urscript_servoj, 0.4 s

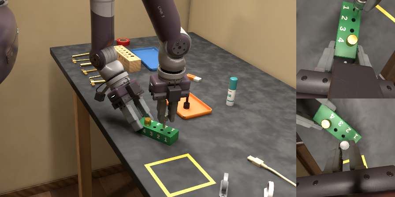R joints -16 72 -5 86 15 26 91, 513 -35 82, 1 12 -99, 100 2 1, 19. L joints -7 55 49 76 -42 -42 0, 469 37 25, 44 -50 -75, -75 -66 0, 44. Torso joints 873. Camera 235 -860 583, 23 86 -46, 97 -24 4
servoj([-0.2744, 1.2506, -0.0937, 1.5013, 0.2639, 0.4563, 1.5841]) # right
rq_move(205) # right
servoj([-0.1284, 0.9680, 0.8520, 1.3183, -0.7299, -0.7269, 0.0043]) # left
rq_move(134) # left
set_torso([0.873])

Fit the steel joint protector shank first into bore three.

servoj([-0.3347, 1.2251, -0.0699, 1.5502, 0.2935, 0.4046, 1.6111]) # right
rq_move(251) # right
servoj([-0.1295, 0.9670, 0.8519, 1.3186, -0.7278, -0.7246, 0.0032]) # left
rq_move(162) # left
